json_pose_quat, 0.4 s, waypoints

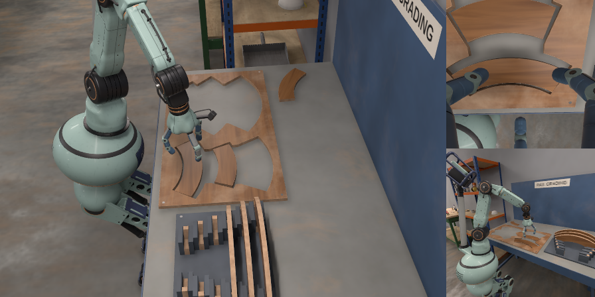R 249 -305 118, 10 2 -100, -53 -85 -7, 92, tips 0 -54 146, 47 27 146, -47 27 146. Base. Camera 353 -1494 1115, 0 76 -65, 100 -4 -5
{"arm": {"position": [0.249, -0.305, 0.118], "rotation": [0.021, -0.960, 0.276, -0.045], "gripper": 0.092, "thumb": [0.000, -0.054, 0.146], "index": [0.047, 0.027, 0.146], "middle": [-0.047, 0.027, 0.146]}, "base": [0.000, 0.000, 0.000]}

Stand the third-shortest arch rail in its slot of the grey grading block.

{"arm": {"position": [0.241, -0.272, 0.111], "rotation": [-0.001, -0.963, 0.270, -0.004], "middle": [-0.047, 0.027, 0.147]}}
